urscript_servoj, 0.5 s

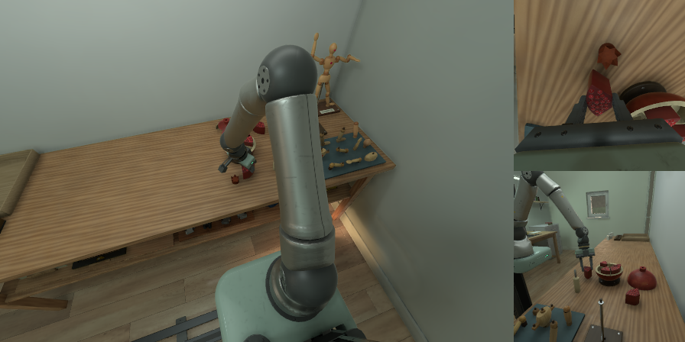R joints 9 36 19 118 -59 33 -65, 525 -11 62, 18 -28 -94, 84 54 0, 45. Torso joints 482. Camera 3 126 736, 57 -20 -79, -33 -94 0
servoj([0.1589, 0.6282, 0.3264, 2.0522, -1.0295, 0.5755, -1.1375])
rq_move(152)
set_torso([0.482])

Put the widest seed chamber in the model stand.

servoj([0.1481, 0.5886, 0.3426, 1.9710, -0.8033, 0.7607, -0.9987])
rq_move(175)
